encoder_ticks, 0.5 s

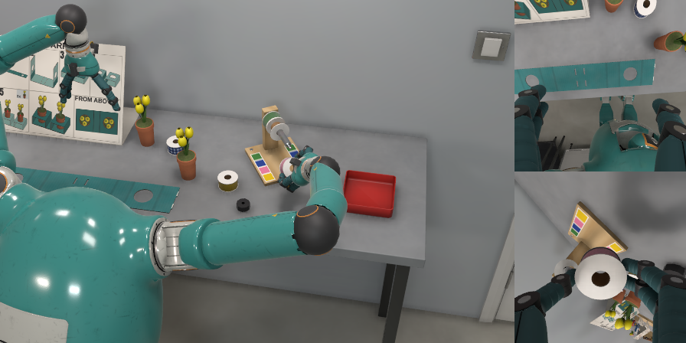R joints 73 126 -61 119 -21 26 -15, 498 -360 119, 62 51 -60, -78 27 -57, 49, tips 0 -34 145, 12 33 146, -12 32 146. L joints 139 69 -63 101 -56 115 -16, 408 163 289, 0 0 -100, 0 -100 0, 126, tips 0 75 145, 12 -74 147, -12 -74 147. Torso joints 382. Base. Camera -768 -719 1272, 70 25 -66, 32 -95 -2
2880,3482,1351,3403,1810,2346,1876,49,0,-34,145,12,33,146,-12,32,146,3626,2837,1335,3199,1415,3356,1864,126,0,75,145,12,-74,147,-12,-74,147,382,0,0,2048

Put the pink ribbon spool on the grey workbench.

2579,3478,1734,3366,1545,2499,2224,35,0,-21,143,12,23,144,-12,22,144,3628,2836,1336,3197,1416,3357,1865,126,0,75,145,12,-74,147,-12,-74,147,381,0,0,2048
